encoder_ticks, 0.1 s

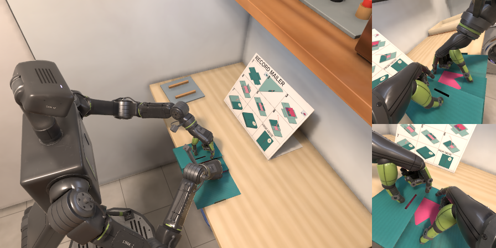R joints 34 23 -39 102 30 -72 48, 526 -50 21, -2 37 -93, 100 7 1, 80, tips 15 -20 120, 17 107 123, 6 43 74, -10 40 66, -22 39 60. L joints 43 23 -42 92 59 -62 4, 534 14 47, -4 -32 -95, -74 64 -18, 38, tips 14 -10 125, 15 -82 125, 6 -43 74, -10 -40 66, -21 -39 59. Torso joints 423. Base. Camera 226 -638 1062, 22 63 -75, 94 -34 -1
2440,2306,1602,3211,2393,1234,2593,80,15,-20,120,17,107,123,6,43,74,-10,40,66,-22,39,60,2538,2308,1571,3091,2714,1348,2090,38,14,-10,125,15,-82,125,6,-43,74,-10,-40,66,-21,-39,59,423,0,0,2048

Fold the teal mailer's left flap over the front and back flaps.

2439,2305,1601,3206,2396,1233,2591,80,15,-19,120,17,107,123,6,43,74,-10,40,66,-21,39,60,2598,2272,1540,3027,2744,1269,2080,37,15,-11,124,15,-83,125,6,-44,74,-10,-40,66,-21,-39,59,423,0,0,2048
